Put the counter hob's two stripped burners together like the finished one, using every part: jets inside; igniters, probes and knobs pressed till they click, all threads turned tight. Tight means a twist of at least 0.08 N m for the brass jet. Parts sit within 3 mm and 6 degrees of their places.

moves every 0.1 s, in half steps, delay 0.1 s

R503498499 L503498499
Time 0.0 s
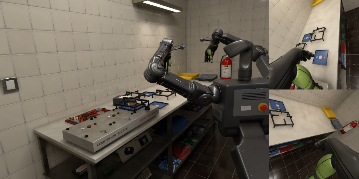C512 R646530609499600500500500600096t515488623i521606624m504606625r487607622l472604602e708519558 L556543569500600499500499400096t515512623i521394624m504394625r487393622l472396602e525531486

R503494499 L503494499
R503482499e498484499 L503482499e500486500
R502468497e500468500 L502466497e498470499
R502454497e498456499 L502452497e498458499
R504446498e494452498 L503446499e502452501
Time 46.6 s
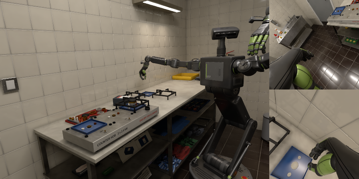C512 R520578745520597484423525559013t515533625i524561626m507561626r490540566l479539560e603540725 L653513479501600500588499548096t515512623i521394624m504394625r487393622l472396602e734510499

hold
hold
hold
hold
hold
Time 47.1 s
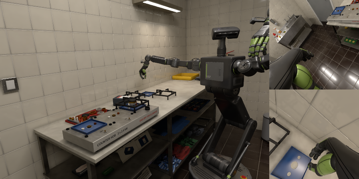C512 R520576742520597486423524559013t515533625i524561626m507561626r490540566l479539560e603540724 L653515475501600501588499548096t515512623i521394624m504394625r487393622l472396602e734509499

hold
hold
hold
hold
R501516498t500499500i500501500m500501500
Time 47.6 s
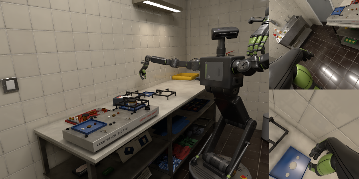C512 R520577743520597485423524559013t515533625i524561626m507561626r490540566l479539560e603540724 L653514476501600501588499548096t515512623i521394624m504394625r487393622l472396602e734509499

R498538499
R498556499
R498570496
R497582493
R498586492
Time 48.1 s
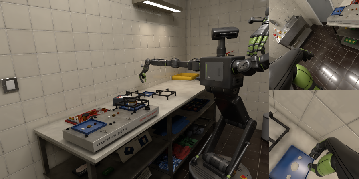C512 R520591743520597485423524559015t515532625i524562626m507562626r490540566l479539560e605541725 L653514476501600501588499548096t515512623i521394624m504394625r487393622l472396602e734509499

R499578494
R498564496
R498546496
R499530497
R501514498
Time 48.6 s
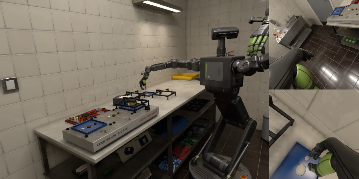C512 R519608742520597486423524559015t515532625i524562626m507562626r490540566l479539560e603541724 L653514476501600501588499548096t515512623i521394624m504394625r487393622l472396602e734509499

hold
hold
hold
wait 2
R499498494
hold
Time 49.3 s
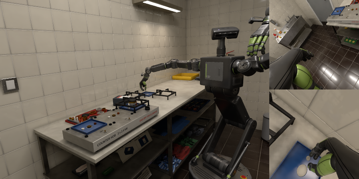C512 R519610741519597486423524559015t515532625i524562626m507562626r490540566l479539560e603541724 L653514476501600501588499548096t515512623i521394624m504394625r487393622l472396602e734509499

R499498494500498500500
hold
hold
R494502506
R490506512500502500500
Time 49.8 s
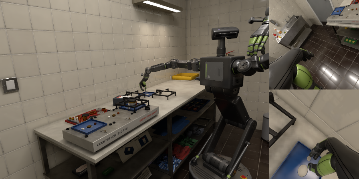C512 R518610741519597486423524559015t515532625i524562626m507562626r490540566l479539560e602541724 L653514476501600501588499548096t515512623i521394624m504394625r487393622l472396602e734509499

R484512518
R480514520
R479516522
R482518521500502500500
R489522514
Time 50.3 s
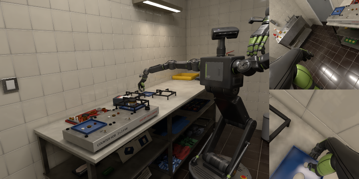C512 R513614747519597485424525560015t515532625i524562626m507562626r490540566l479539560e594544719 L653514476501600501588499548096t515512623i521394624m504394625r487393622l472396602e734509499

R494528506
R499524502
R500516500
R502506501
hold
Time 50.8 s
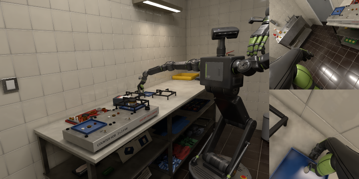C512 R512619748519597485424524560014t515532625i523560625m507561625r490540566l479539560e591546717 L653514476501600501588499548096t515512623i521394624m504394625r487393622l472396602e734509499

hold
Ri500502501m499501500 L499498502
Rt500506500i500497501m500495500
Rm500495500
Rt500506500i500495500m500495500
Rt500506500i500495500m500495500
Rt500506500i501495500m500495500
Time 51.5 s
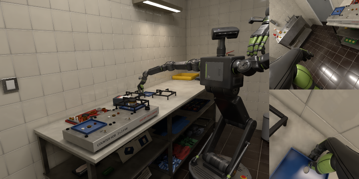C512 R512619748519597485424524560003t515538625i523555625m506556625r490540566l479539560e591546717 L653514476501600501588499548096t515512623i521394624m504394625r487393622l472396602e734509499

Rt500503499i501500500m500497500
Rt502520492i498493497m499493496r500500499l500500499
Rt505537480i496485492m498486490r500500497l501500497
Rt507546469i494478488m498480486
Rt507545470r500500497l501501497
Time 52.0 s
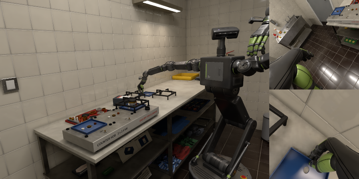C512 R512620748519597485424524560000t516540625i525552625m509553625r490540564l479539558e591546717 L653514476501600501588499548096t515512623i521394624m504394625r487393622l472396602e734509499

Rt506546470m495479487r500500497l501501497
hold
Rt508545470r499500497l500500498
hold
Rr500501497l500500498
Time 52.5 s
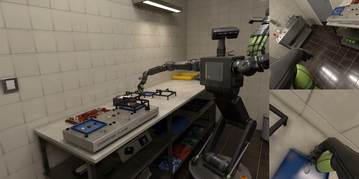C512 R512620748519597485424524560000t515541624i524552625m507553624r490540560l479540554e591546717 L653514476501600501588499548096t515512623i521394624m504394625r487393622l472396602e734509499

hold
hold
Rr499501499l500501499
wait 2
R501486498i494479488r500501499l500501499
R502472497500498500500
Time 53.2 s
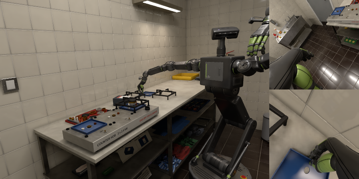C512 R512619748519597485424524560000t515541624i524552625m507553625r490542557l478541551e591546717 L653514476501600501588499548096t515512623i521394624m504394625r487393622l472396602e734509499

R502458497500494500500
R502450497500488500500
R502442494498480499500
R503436492498474499500
R502434489500472500500
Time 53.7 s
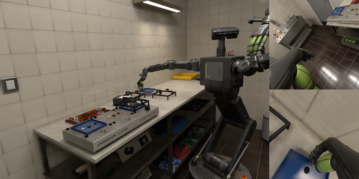C512 R512606747520597488416524548000t515541624i523552625m507553625r490543556l478542551e595543720 L652514476501600501588499548096t515512623i521394624m504394625r487393622l472396602e734509499

R506436487501472498500
R508442477501470498500
R511450469498470499500
R513464454498470499500
R517476444498470499500
